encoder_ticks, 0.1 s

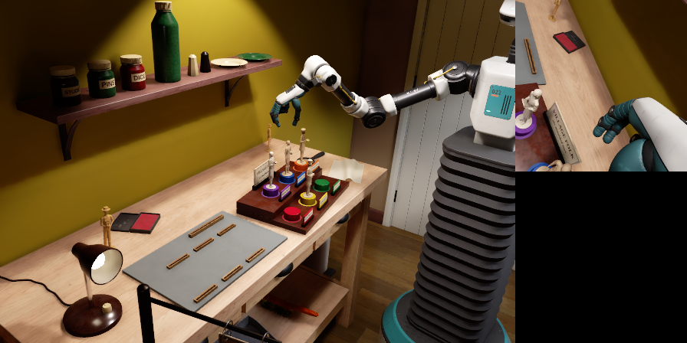R joints 46 43 80 19 -97 25, 518 -576 1168, -2 1 -100, 75 -66 -2, 44, tips 15 17 124, 24 76 125, 6 77 125, -10 40 66, -22 39 59. Torso joints 433. Base. Camera 1731 404 1684, -67 -62 -42, -68 73 2
2572,2543,2962,2263,948,2334,44,15,17,124,24,76,125,6,77,125,-10,40,66,-22,39,59,433,0,0,2048

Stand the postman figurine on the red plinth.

2568,2550,2961,2272,952,2336,44,15,17,124,24,77,125,6,77,126,-10,40,66,-21,39,59,433,-3,-23,1998
